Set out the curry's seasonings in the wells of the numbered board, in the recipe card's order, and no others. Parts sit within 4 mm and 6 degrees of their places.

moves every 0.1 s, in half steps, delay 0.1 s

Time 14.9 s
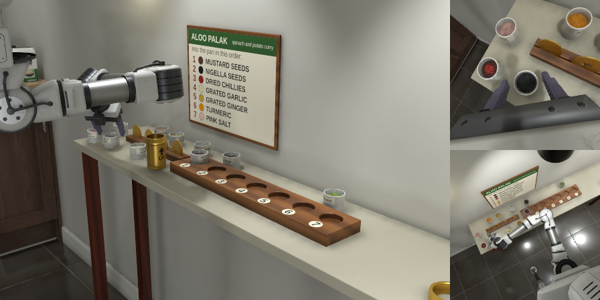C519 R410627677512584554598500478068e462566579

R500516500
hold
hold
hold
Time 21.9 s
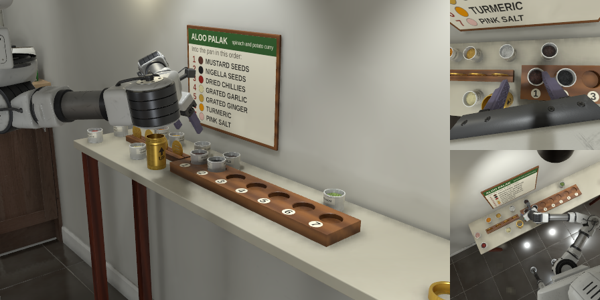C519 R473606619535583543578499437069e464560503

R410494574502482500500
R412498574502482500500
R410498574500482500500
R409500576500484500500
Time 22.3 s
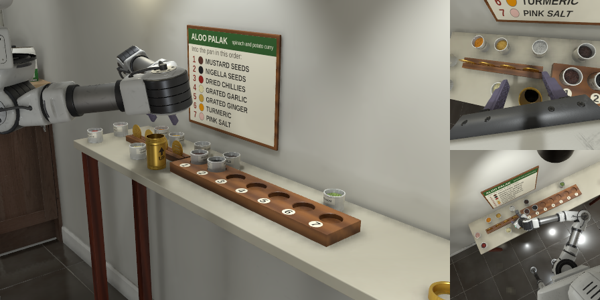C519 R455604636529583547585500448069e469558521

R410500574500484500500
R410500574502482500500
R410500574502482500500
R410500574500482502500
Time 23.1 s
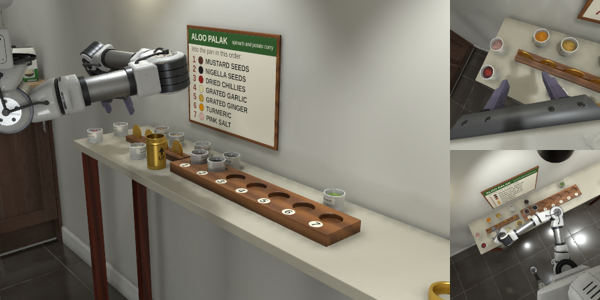C519 R415605670516583554596500471069e465556571

R412520572500482500500
R415528569500484500500
R422540562502486500500
R437552551502488500500
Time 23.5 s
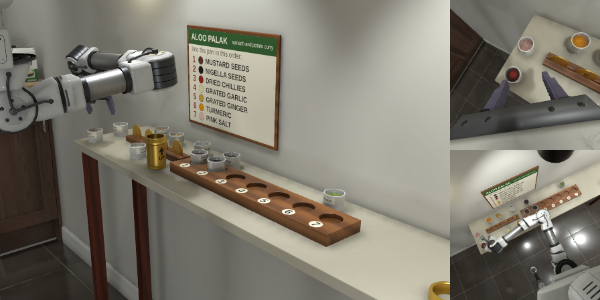C519 R399610683510583555598500482069e458559586

R461552533500492500500
R481546515500496500500
R495526505
R500510500
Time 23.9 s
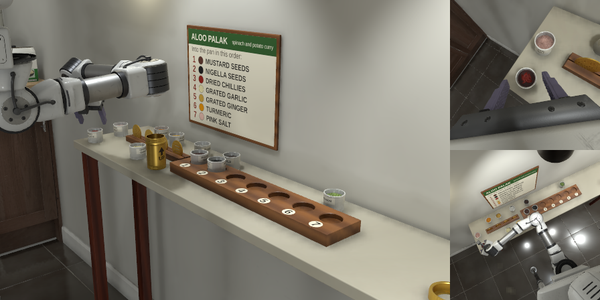C519 R392621690508583556599500487069e452565595

hold
R500500500
R500502502
R502510511
R502522519
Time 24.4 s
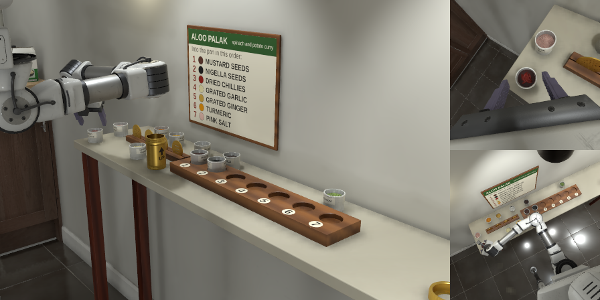C519 R392621690508583556599500487069e451566595

R503534517
R502542511
R501536504
R500528502
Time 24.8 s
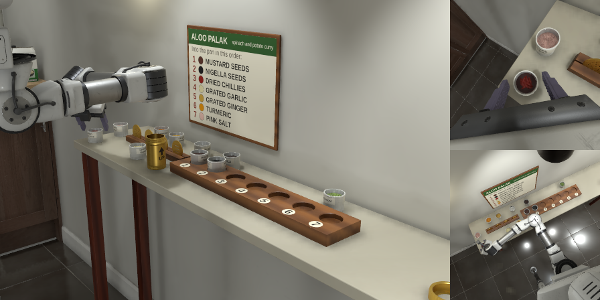C519 R393627693508583556599500487069e450569597

R500516500
hold
hold
hold
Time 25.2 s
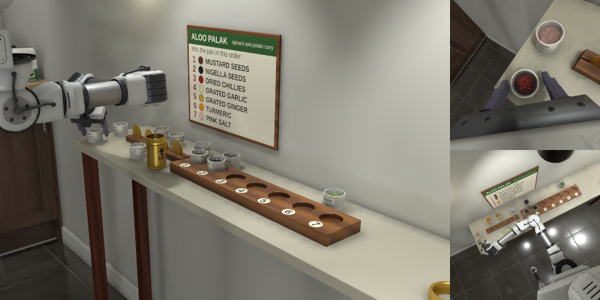C519 R393631693508583556599500487069e450571597

R500498500500500500476
hold
R500500500
hold
hold
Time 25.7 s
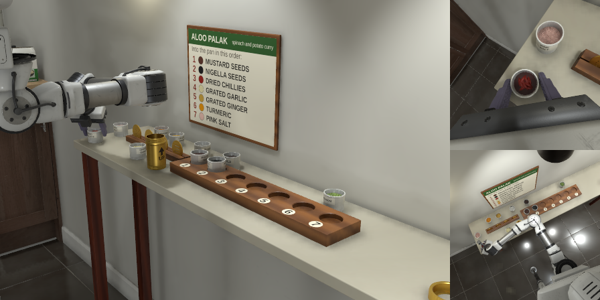C519 R393631693508583556599500487051e450571597

hold
R500490500500500500490e502486498
R500470498500500500490
R505444495500500500490
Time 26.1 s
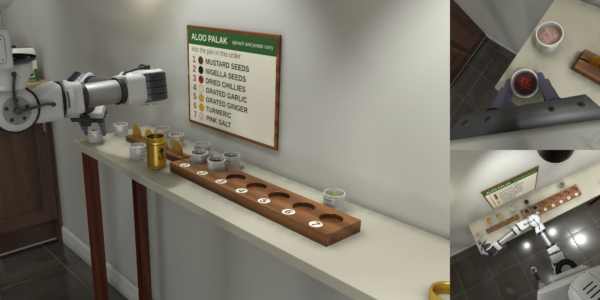C519 R393630693508583556599500487050e450570597

R513424488500502500500
R525414476500506500500
R542414464500508500500
R557424450500510500500
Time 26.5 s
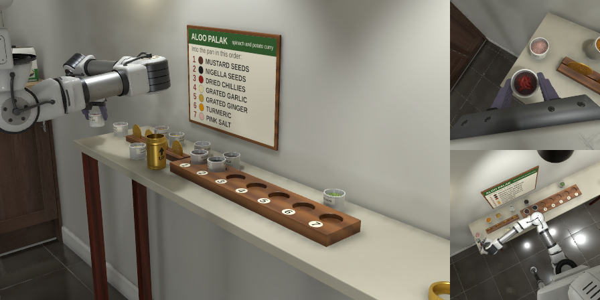C519 R397614689509583556599500484050e453562593

R567440438500514500500
R575456431500516500500
R579468430500514500500
R582478427500516500500
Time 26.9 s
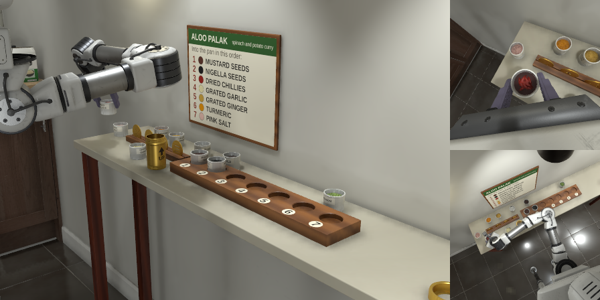C519 R413601674515582555596500474050e463554574

R584486425500516500500
R584492425500516500500
R584496425498516500500
R582498425498516500500
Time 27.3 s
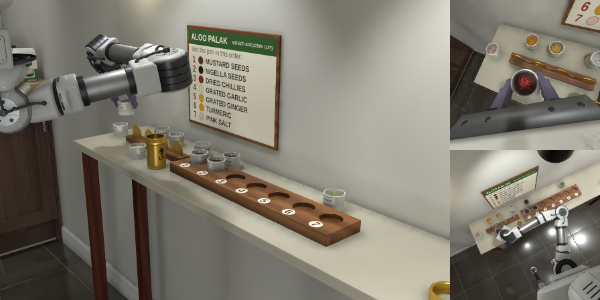C519 R428599659520582553593500464050e468554559

R582500425500516500500
R585500423500516500500
R585500423500516500500
R582500425498518500500
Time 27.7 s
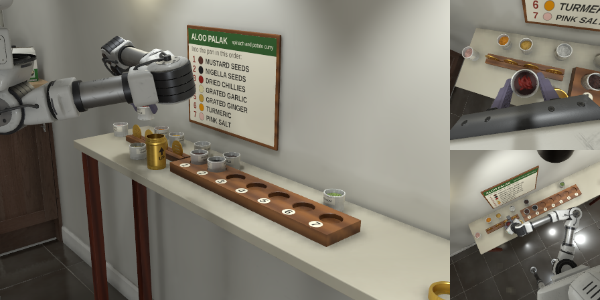C519 R445599643526582550588500453050e470555537

R582500425498518500500
R582500425500516500500
R585500423500516500500
R585500423500516500500
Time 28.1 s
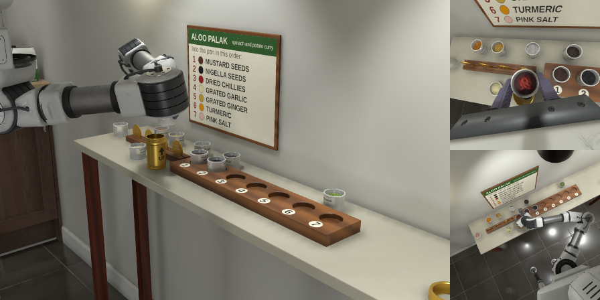C519 R464599624533583546581500442050e466558511

R582500425500516500500
R582502425500516500500e468508426
R583506423498516500500e467506432
R583510423498516498500e466510436
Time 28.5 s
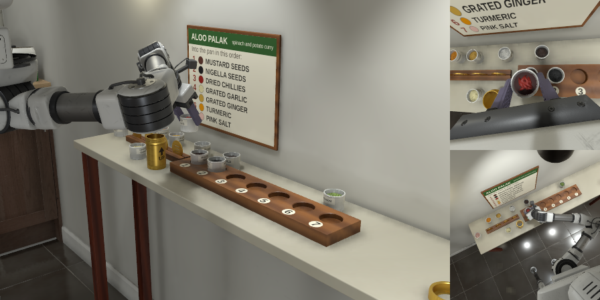C519 R479599610537583542575501434050e461560498

R580516424500516498500
R580524426500516500500
R578534428500516500500
R570546434500514500500
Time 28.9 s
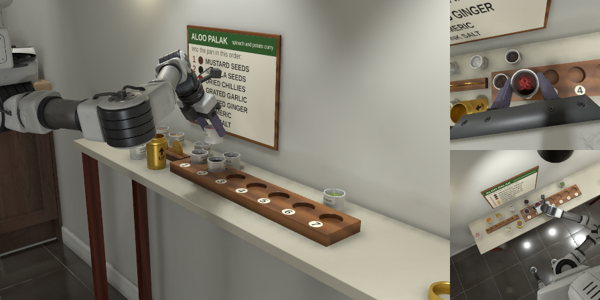C519 R496603593542583538567500426050e454564485

R558560446500512500500
R538562465500508500500
R520554482
R507536493
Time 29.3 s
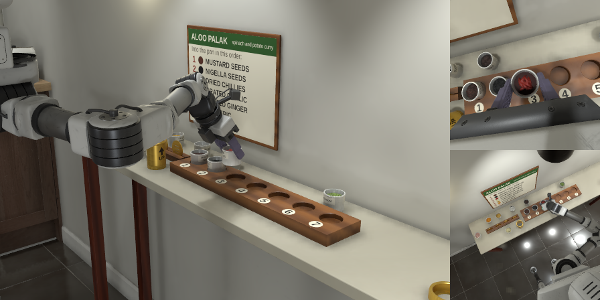C519 R506617583544583535561501421050e449573479

R500516498
R498504500
hold
hold
R507510504500500500504
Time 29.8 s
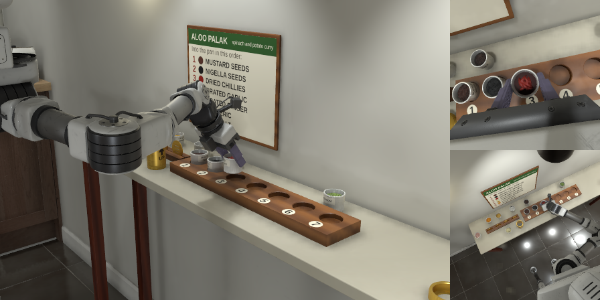C519 R506619583544583535561500421050e449574479

R511522504
R509530504
R504530501
R502524500
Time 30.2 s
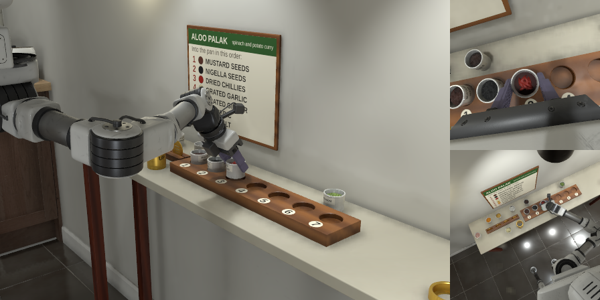C519 R508625583544583535561500421050e449577480

R500518500
R500510500
hold
hold
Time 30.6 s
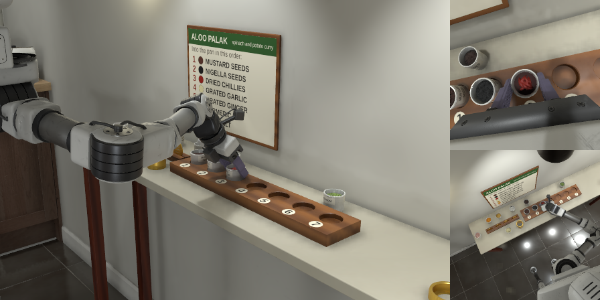C519 R508627583544583535561500421050e449578480

R500500500500502500518
hold
hold
hold
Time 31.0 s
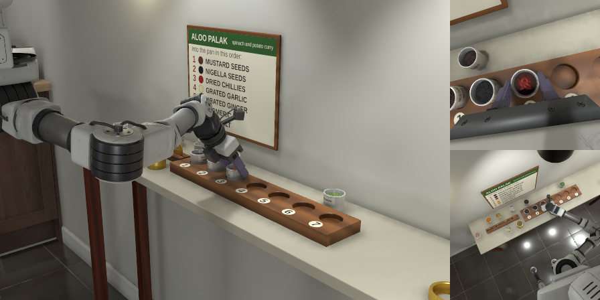C519 R508627583545583534560500420052e449579480

hold
hold
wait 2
R498480500
R495456503500498500500
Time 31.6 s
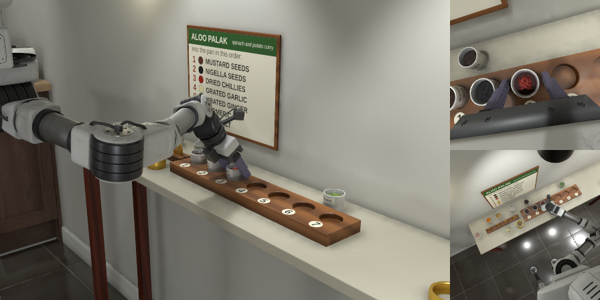C519 R508627583545583534561500420068e449579480

R480436516500496500500
R461428531500494500500
R440434547500490500500
R423446560498486500500
